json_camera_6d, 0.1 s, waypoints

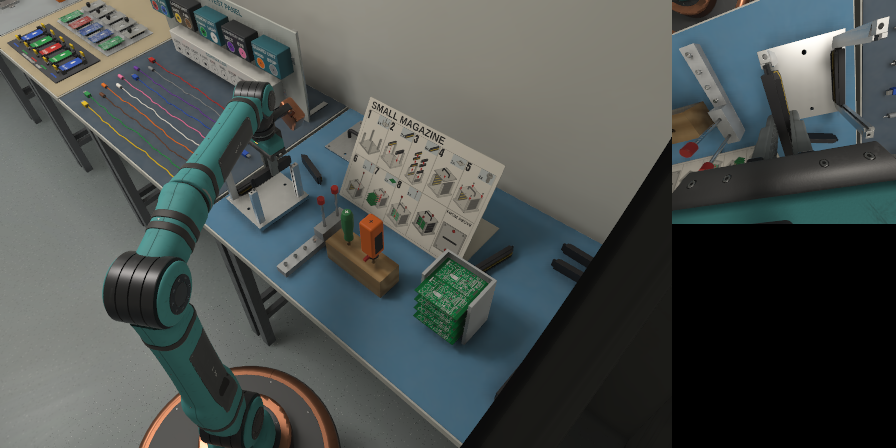R -172 -148 1423, 9 64 76, -67 -53 53, 17. Base. Camera 1142, -8 -65 -76
{"arm": {"position": [-0.172, -0.148, 1.423], "rotation": [-0.741, 0.552, -0.381, -0.665, -0.530, 0.526], "gripper": 0.017}, "base": [0.000, 0.000, 0.000]}

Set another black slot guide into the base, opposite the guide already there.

{"arm": {"position": [-0.169, -0.130, 1.445], "rotation": [-0.741, 0.552, -0.382, -0.665, -0.529, 0.527], "gripper": 0.000}, "base": [-0.001, 0.000, 0.000]}
